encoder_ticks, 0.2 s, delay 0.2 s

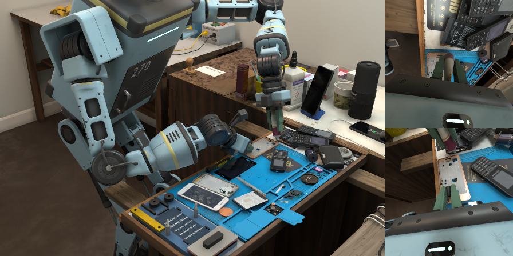R joints 50 19 -45 107 -128 59 -27, 452 40 784, 21 77 -60, 96 -27 0, 11. L joints 119 44 -114 114 66 -51 -28, 503 152 818, 29 -24 -93, 90 -25 35, 22. Torso joints 399. Base. Camera 945 -1145 1535, -45 76 -47, 86 51 0
2611,2269,1534,3268,597,2721,1746,11,3400,2547,755,3345,2803,1469,1733,22,399,0,0,2048

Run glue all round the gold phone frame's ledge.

2612,2268,1532,3264,597,2723,1746,8,3393,2526,761,3341,2796,1461,1753,20,399,0,0,2048
